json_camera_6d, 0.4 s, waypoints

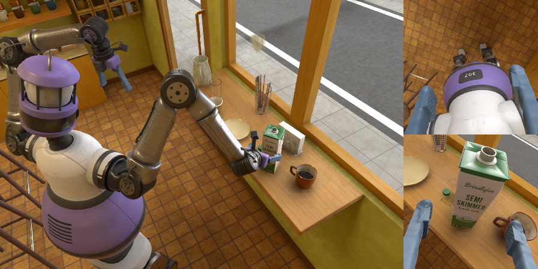R 238 68 1067, 49 -13 86, 84 33 -43, 100. L -316 -180 1022, 9 70 71, 91 23 -34, 100. Camera 1013, -9 -70 -71
{"right": {"position": [0.238, 0.068, 1.067], "rotation": [0.226, -0.937, -0.267, 0.842, 0.325, -0.430], "gripper": 0.100}, "left": {"position": [-0.316, -0.180, 1.022], "rotation": [0.403, -0.678, 0.615, 0.911, 0.232, -0.341], "gripper": 0.100}}

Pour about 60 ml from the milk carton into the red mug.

{"right": {"position": [0.254, 0.064, 1.096], "rotation": [0.194, -0.923, -0.332, 0.840, 0.331, -0.430], "gripper": 0.100}, "left": {"position": [-0.317, -0.180, 1.022], "rotation": [0.403, -0.677, 0.616, 0.911, 0.233, -0.341], "gripper": 0.100}}
